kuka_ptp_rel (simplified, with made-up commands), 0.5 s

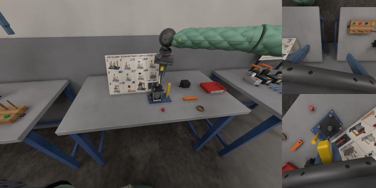R joints 109 36 -100 107 -75 87 -96, 723 -69 197, 0 0 -100, 24 97 0, 17. L joints 12 121 2 100 123 -98 10, 546 656 448, 0 0 -100, 0 100 0, 110. Torso joints 574. Base. Camera 144 13 503, 76 8 -65, 10 -99 0

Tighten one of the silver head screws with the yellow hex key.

R: PTP_REL {A1 4.21, A2 -0.61, A3 -5.24, A4 0.32, A5 2.57, A6 -3.79, A7 57.88}
R: GRIP(0.8)
